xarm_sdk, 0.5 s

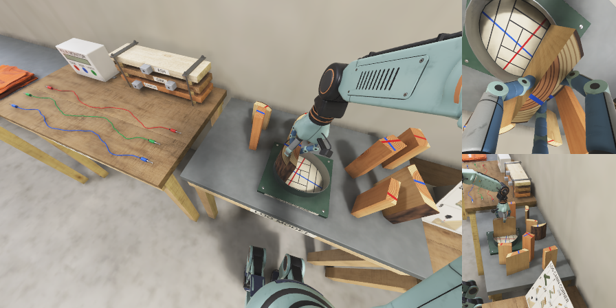R 414 78 963, 2 6 -100, 18 98 6, 37, tips 0 -14 147, 26 20 147, -26 20 147. Base. Camera 47 226 1417, 54 12 -83, 22 -97 0
arm.set_servo_cartesian([413.8, 77.9, 963.0, 176.5, 0.6, 169.6])
arm.set_gripper_position(224)
arm.move_thumb(0.0, -14.0, 147.4)
arm.move_index(26.2, 20.0, 146.6)
arm.move_middle(-26.3, 20.1, 147.0)
base.move(0.0, 0.0, 0.0)

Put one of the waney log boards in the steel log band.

arm.set_servo_cartesian([413.6, 78.0, 961.3, 176.5, 0.6, 169.6])
arm.set_gripper_position(438)
arm.move_thumb(0.0, -25.9, 145.8)
arm.move_index(44.2, 29.0, 146.6)
arm.move_middle(-44.1, 29.1, 147.0)
